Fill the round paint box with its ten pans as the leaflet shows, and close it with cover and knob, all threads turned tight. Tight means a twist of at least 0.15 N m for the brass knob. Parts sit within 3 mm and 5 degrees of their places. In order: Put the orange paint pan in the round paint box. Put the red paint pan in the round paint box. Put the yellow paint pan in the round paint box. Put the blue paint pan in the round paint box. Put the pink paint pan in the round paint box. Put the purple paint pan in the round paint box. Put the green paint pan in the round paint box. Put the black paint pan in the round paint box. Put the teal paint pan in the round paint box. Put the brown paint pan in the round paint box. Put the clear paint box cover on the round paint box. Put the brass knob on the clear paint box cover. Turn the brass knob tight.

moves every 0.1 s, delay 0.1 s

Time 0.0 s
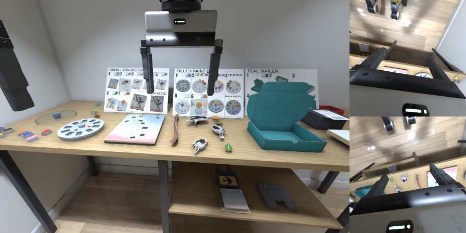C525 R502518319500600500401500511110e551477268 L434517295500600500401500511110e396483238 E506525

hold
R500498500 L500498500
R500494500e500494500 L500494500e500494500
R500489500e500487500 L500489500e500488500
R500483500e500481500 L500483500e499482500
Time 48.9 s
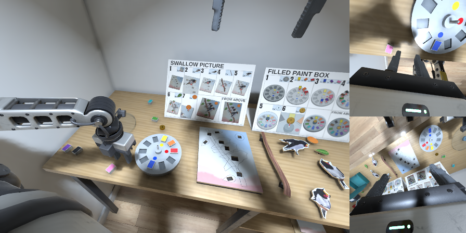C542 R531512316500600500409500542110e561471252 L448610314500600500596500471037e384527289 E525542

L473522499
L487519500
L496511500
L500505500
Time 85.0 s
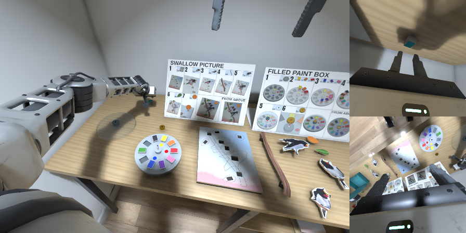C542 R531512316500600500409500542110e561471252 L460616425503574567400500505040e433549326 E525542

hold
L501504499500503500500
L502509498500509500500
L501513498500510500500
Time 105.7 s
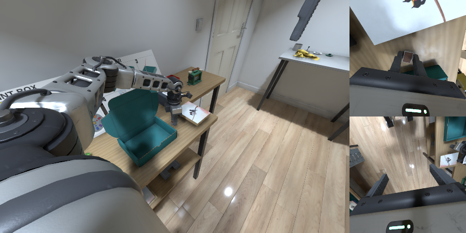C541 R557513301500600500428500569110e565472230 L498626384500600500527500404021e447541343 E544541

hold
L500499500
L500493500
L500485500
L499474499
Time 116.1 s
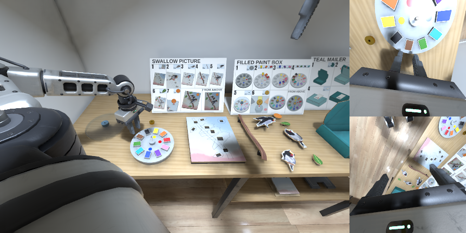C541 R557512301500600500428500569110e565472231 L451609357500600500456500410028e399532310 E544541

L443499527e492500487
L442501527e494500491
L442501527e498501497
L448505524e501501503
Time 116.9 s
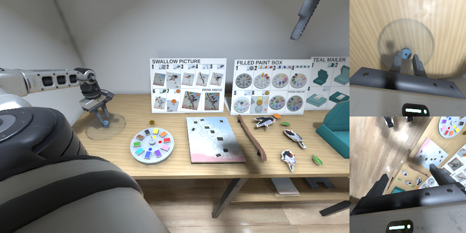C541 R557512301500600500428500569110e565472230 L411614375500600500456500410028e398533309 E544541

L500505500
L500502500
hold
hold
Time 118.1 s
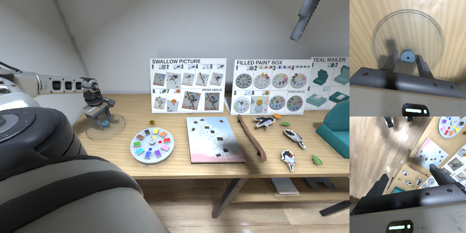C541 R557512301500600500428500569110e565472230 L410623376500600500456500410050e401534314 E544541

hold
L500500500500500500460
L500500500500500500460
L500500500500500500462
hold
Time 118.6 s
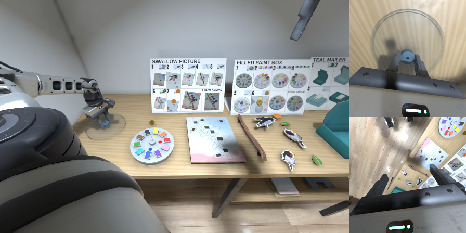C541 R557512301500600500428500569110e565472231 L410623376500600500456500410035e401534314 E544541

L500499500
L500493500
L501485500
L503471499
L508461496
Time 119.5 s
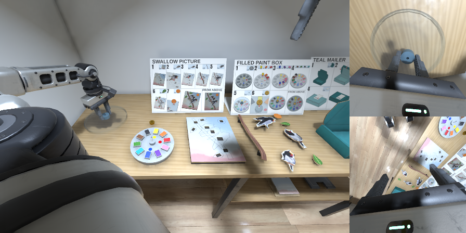C541 R557513301500600500428500569110e565472230 L422606371500600500456500410035e396533306 E544541

L553500474e503500505
L554500474e505500509
L554500474e508500514
L554500474e511501518
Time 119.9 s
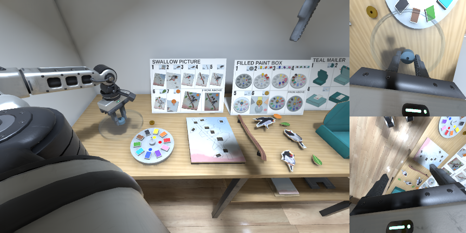C541 R557513301500600500428500569110e565472230 L445605360500600500456500410035e398533309 E544541

L554500474
L552500475
L546501478
L537503482
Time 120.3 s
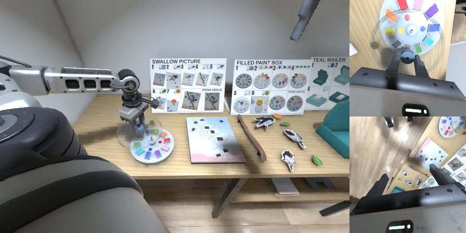C541 R557512301500600500428500569110e565472230 L467605350500600500456500410035e406533319 E544541

L521506489
L507508496
L500506500
hold
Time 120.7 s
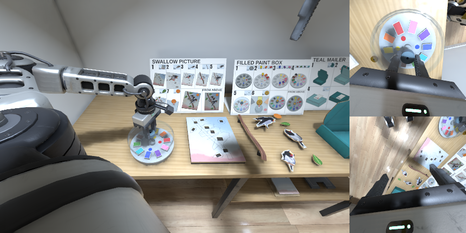C541 R557512301500600500428500569110e565472230 L475608346500600500456500410035e409534323 E544541

hold
L500500500
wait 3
L500501500
L501503500
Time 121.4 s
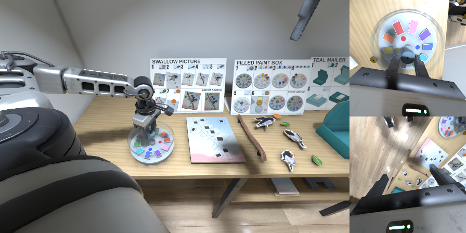C541 R557512301500600500428500569110e565472230 L474609346500600500456500410035e409534323 E544541

L501504500
L500503500
L499503500
L500504500
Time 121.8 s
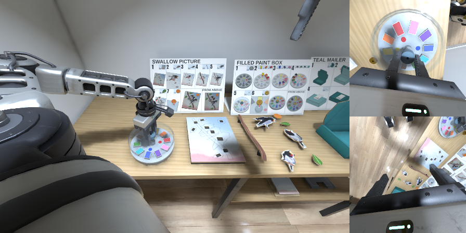C541 R557512301500600500428500569110e565472230 L475610346500600500456500410035e409534323 E544541

hold
hold
hold
L500505499
L500511500
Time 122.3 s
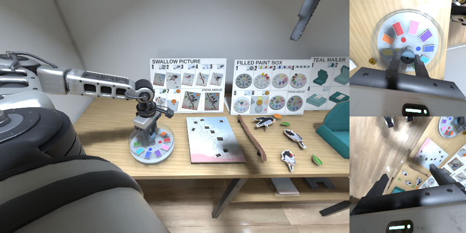C541 R557512301500600500428500569110e565472230 L475611346500600500456500410035e410534324 E544541

L499512500
L500509500
L500508500
L500507500
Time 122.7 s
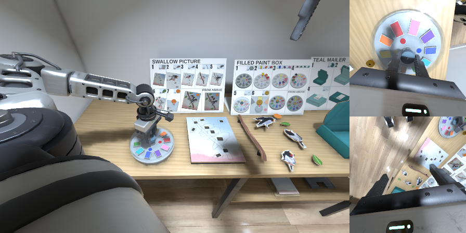C541 R557512301500600500428500569110e565472230 L475616346500600500456500410035e411535325 E544541

hold
hold
hold
L500502500500500500513
hold
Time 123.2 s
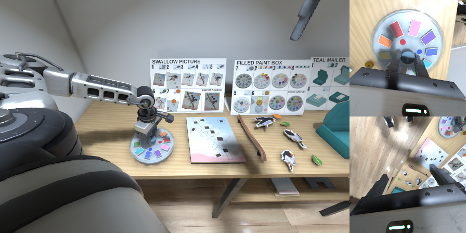C541 R557512301500600500428500569110e565472231 L475617346500600500456500410035e411535325 E544541

hold
hold
L500496500
L500489500
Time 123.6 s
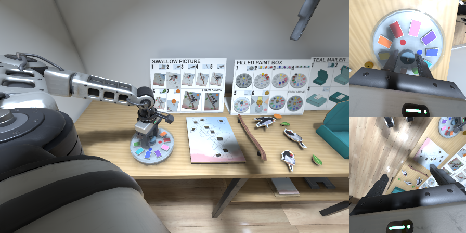C541 R557512301500600500428500569110e565472231 L475618346500600500456500410048e411535325 E544541

L499483506500495500500
L497479517500486500500
L495482530500477500500
L494491538500470500500
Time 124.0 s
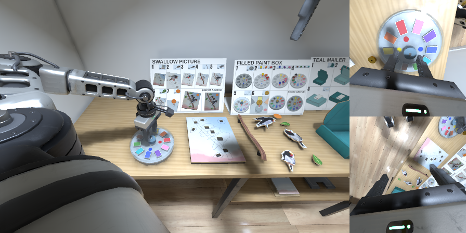C541 R557512301500600500428500569110e565472231 L474610351500600500469500405048e410534324 E544541

L493497543500466500500
L493499544500465500500
L493502544500465500500
L493505544500465500500e518501514
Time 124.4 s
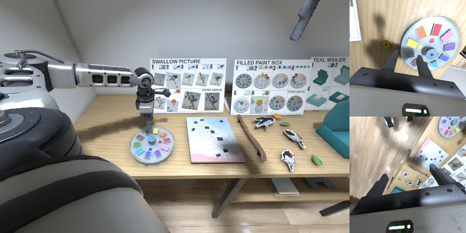C541 R557512301500600500428500569110e565472230 L471609369500600499518499402048e415535329 E544541

L494512538501470500500e518500515
L496522527501479501500
L498524516501488501500
L498518506
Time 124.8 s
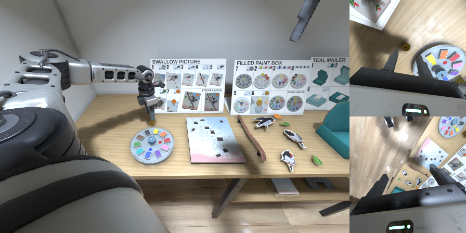C541 R557513301500600500428500569110e565472230 L469616383500600499554500416048e423536334 E544541

L499510501
L500505499
hold
hold
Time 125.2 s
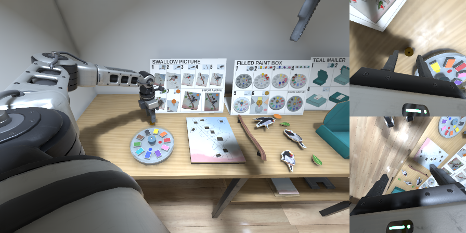C541 R557513301500600500428500569110e565472230 L468620384500600500556500417048e424537334 E544541

hold
L501505499500500499495
L502511498
L502515498
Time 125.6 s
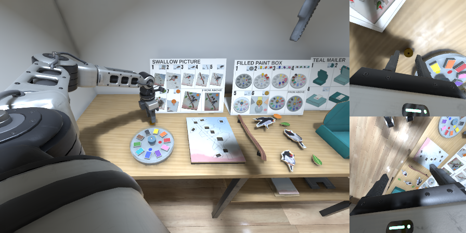C541 R557513301500600500428500569110e565472231 L469622383500600500556500417043e424537335 E544541

L501514499
L500511500
L500508500
L500504500
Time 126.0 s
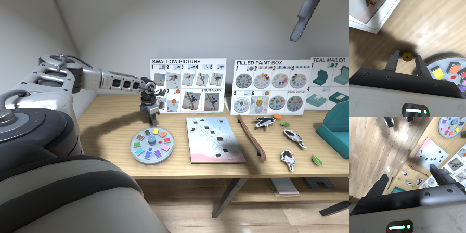C541 R557513301500600500428500569110e565472230 L469627383500600500556500417043e426538335 E544541

hold
hold
L500500500500500500460
L500500500500500500460
L500500500500500500465
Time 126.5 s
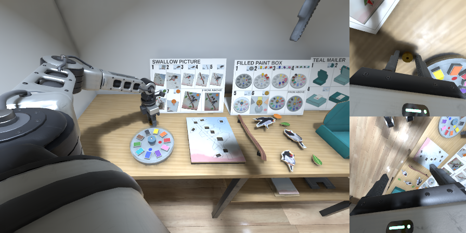C541 R557513301500600500428500569110e565472230 L469627383500600500556500417026e426539336 E544541

hold
L500499500
L500493500
L500484500500498500500
L500470497500493500500
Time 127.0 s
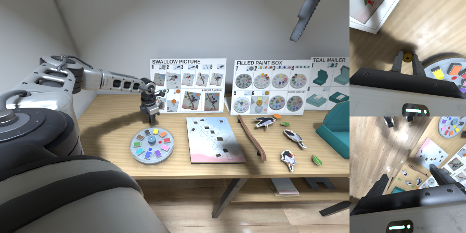C541 R557513301500600500428500569110e565472230 L469625383500600500556500417025e425538335 E544541

L501459493500486500500
L502462487500474500500
L503474481499463501500
L503485478499458500500
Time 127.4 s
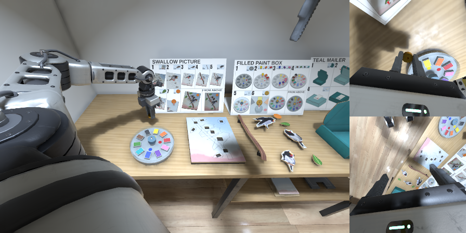C541 R557513301500600500428500569110e565472231 L469610379500600500577500436025e418535331 E544541

L503491478500458500500
L503494478500457500500
L504496478499457500500
L503496478499457500500
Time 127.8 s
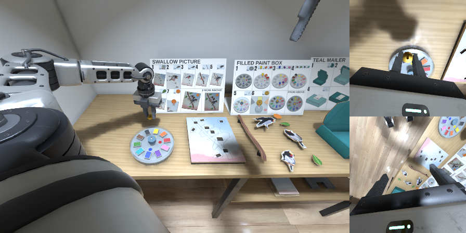C541 R557513301500600500428500569110e565472231 L471606370500600501600500494025e414534328 E544541

L503496478500457500500
L503496479500457500500
L503496479499457500500
L503496478499457500500
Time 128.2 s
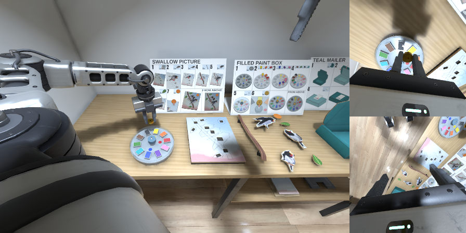C541 R557513301500600500428500569110e565472231 L472605360500600500584500554025e411534325 E544541

L503496478500457500500
L503497478500457500500
L503500479500458500500
L503507482500463500500
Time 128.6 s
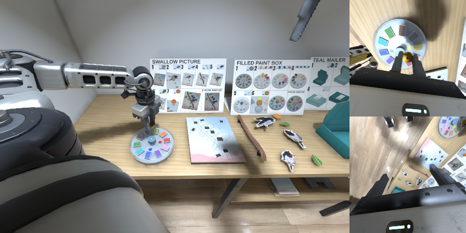C541 R557513301500600500428500569110e565472231 L474603351500600500537500593025e409533323 E544541

L503513485499470500500
L501514491499483500500
L500511497
L500507500
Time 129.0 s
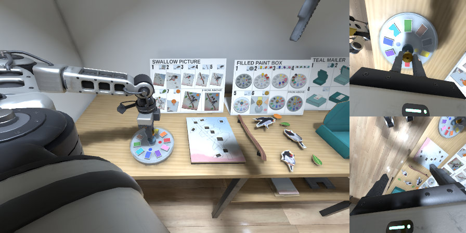C541 R557513301500600500428500569110e565472230 L474608346500600500502500600025e409533323 E544541

hold
hold
L500500500
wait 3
L499500500
L498500500
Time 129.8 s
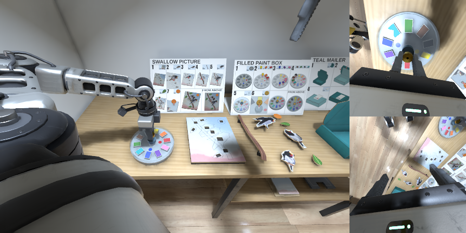C541 R557513301500600500428500569110e565472230 L474610346500600500502500600025e409533323 E544541

L498501500
L499502500
L500503500
L500503500
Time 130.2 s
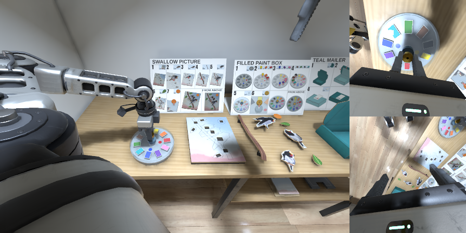C541 R557513301500600500428500569110e565472230 L474610346500600500502500600025e409533323 E544541

L500504500
L500504500
L500503500
hold
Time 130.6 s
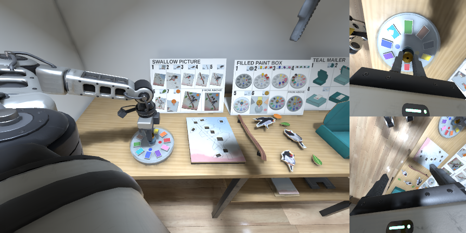C541 R557513301500600500428500569110e565472230 L474612346500600500502500600025e410534324 E544541

hold
hold
L500501500500499500506
L500502500500503500500
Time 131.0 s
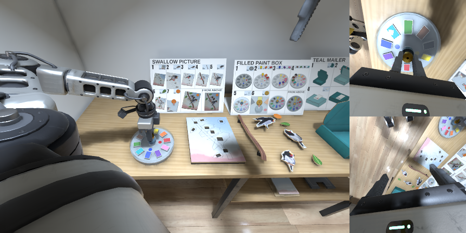C541 R557513301500600500428500569110e565472230 L474612346500600500502500600025e410534324 E544541

L500502500500525500500
L500501501500547500500
L500501501500558500500
L500501500500560500500
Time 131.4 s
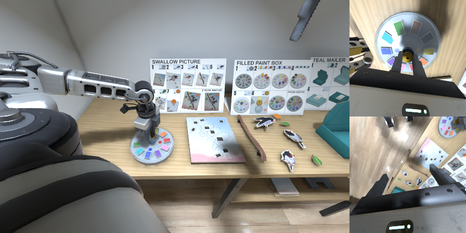C541 R557513301500600500428500569110e565472231 L474613346500600500555500583026e410534324 E544541

L500501500500560500500
L500501500500560500500
L500501500500561500500
L500501500500561500500
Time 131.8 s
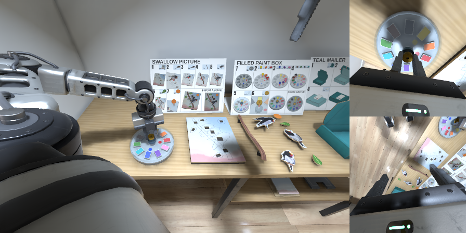C541 R557513301500600500428500569110e565472231 L474613346500600500599500510026e410534324 E544541

L500501500500560500500
L500501499500560500500
L500501499500560500500
L500501499499561500500
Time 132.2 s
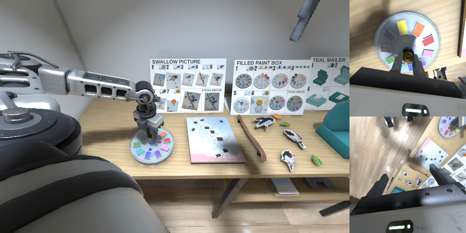C541 R557513301500600500428500569110e565472230 L475613346500600500571500430026e410534324 E544541

L499501499499561500500
L499501499500560500500
L499501499500560500500
L499501499500560500500
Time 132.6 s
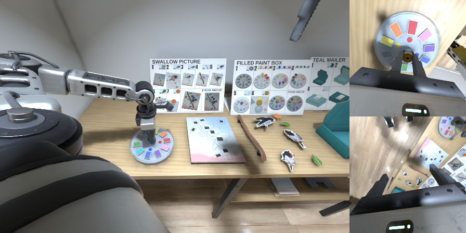C541 R557513301500600500428500569110e565472230 L475613346500600500490500400026e410534324 E544541

L499501499500560500500
L499501500500560500500
L498501500500561500500
L498501500500561500500
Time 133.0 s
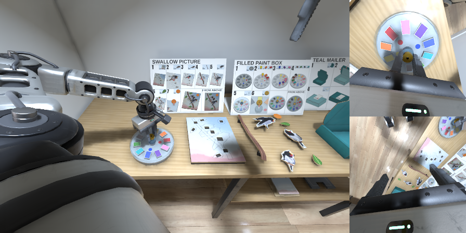C541 R557513301500600500428500569110e565472231 L475613346500600500417500445026e410534324 E544541

L498501500500560500500
L499501500500560500500
L499501500500560500500
L499501501500560500500
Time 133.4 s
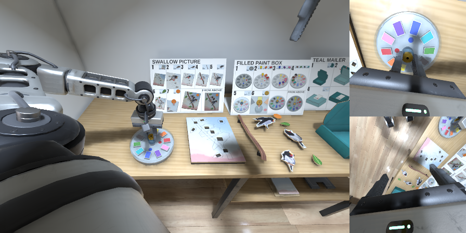C541 R557513301500600500428500569110e565472231 L474613346500600500404500530025e410533324 E544541

L499501501500560500500
L499501501500557500500
L499501500500536500500
L499501500500513500500
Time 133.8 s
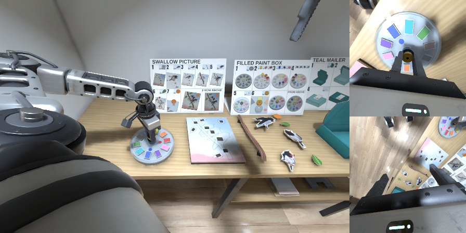C541 R557513301500600500428500569110e565472231 L474613346500600500450500586025e410533324 E544541

L500501500500502500500
hold
L500501500500500500510
hold
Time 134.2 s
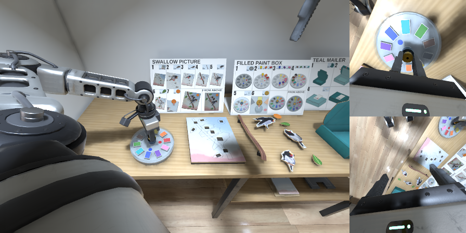C541 R557513301500600500428500569110e565472231 L474613346500600500452500588036e410533324 E544541

hold
hold
L500500500500496500500
L501499501500476500500
L501499501500455500500
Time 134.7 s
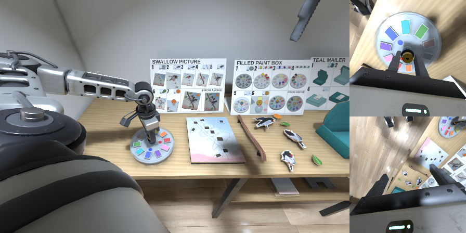C541 R557513301500600500428500569110e565472230 L474613346500600500446500584035e410533324 E544541

L501499500500445500500
L500499500500443500500
L500500500500442500500
L500500500500442500500
